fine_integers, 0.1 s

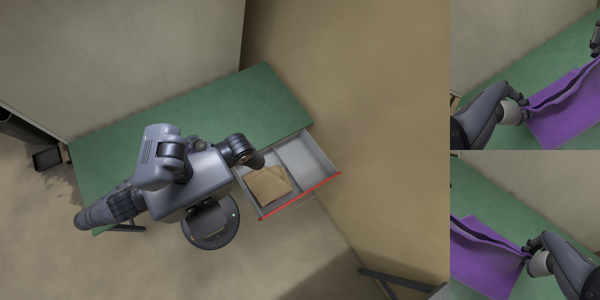R 393 -92 946, 6 13 -99, 100 7 7, 0, tips 14 48 121, 23 58 126, 4 58 126, -13 51 122, -28 52 109. L 387 138 951, 6 -18 -98, -99 8 -7, 0, tips 16 -38 126, 22 -53 126, 9 -52 126, -13 -47 122, -27 -49 109. Base. Camera -177 -26 2183, 33 -19 -92, -47 -88 1
39278,-9194,94570,-21081,-22607,-2092,0,1379,4754,12070,2341,5765,12592,369,5849,12588,-1276,5059,12189,-2756,5200,10935,38701,13763,95098,20607,-22428,2664,27,1551,-3750,12583,2197,-5321,12650,873,-5234,12612,-1274,-4668,12167,-2717,-4924,10947,0,0,0

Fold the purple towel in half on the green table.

39476,-9168,94560,-21055,-22555,-2042,0,2063,7774,10101,1897,3254,11384,474,4339,11874,-1274,4978,12186,-2748,5197,10936,38895,13784,95086,20574,-22374,2577,0,2225,-8611,9723,1811,-2497,11210,473,-3851,11839,-1272,-4736,12162,-2750,-4980,10947,-9,0,0
